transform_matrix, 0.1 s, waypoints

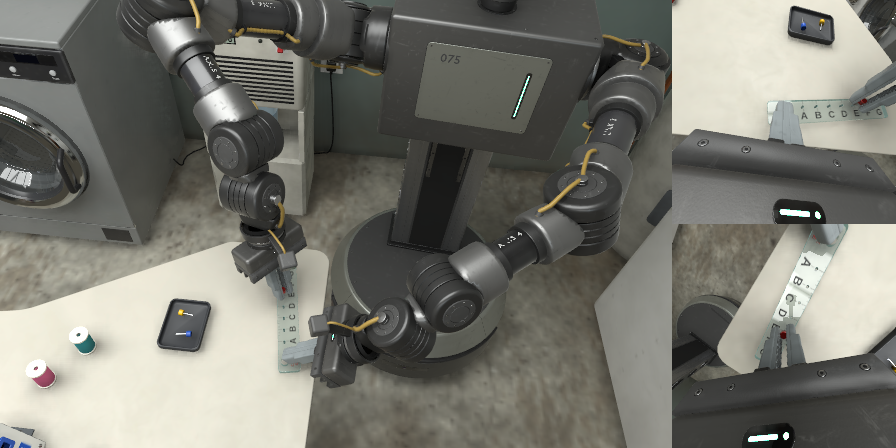R 517 -276 25, 14 21 -97, 82 -57 0, 9. L 629 -230 21, 3 -75 -66, -100 -4 0, 0. Camera 982 -114 812, -62 -10 -78, -20 98 3
right matrix: 0.551 0.822 0.145 0.517 0.794 -0.570 0.211 -0.276 0.256 -0.002 -0.967 0.025; gripper: 0.009
left matrix: 0.026 -0.999 0.030 0.629 -0.663 -0.039 -0.748 -0.230 0.749 -0.001 -0.663 0.021; gripper: 0.000

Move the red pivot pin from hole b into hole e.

right matrix: 0.562 0.814 0.148 0.518 0.787 -0.581 0.205 -0.276 0.253 0.001 -0.968 0.022; gripper: 0.000
left matrix: 0.030 -0.999 0.028 0.630 -0.664 -0.040 -0.747 -0.230 0.747 0.004 -0.665 0.018
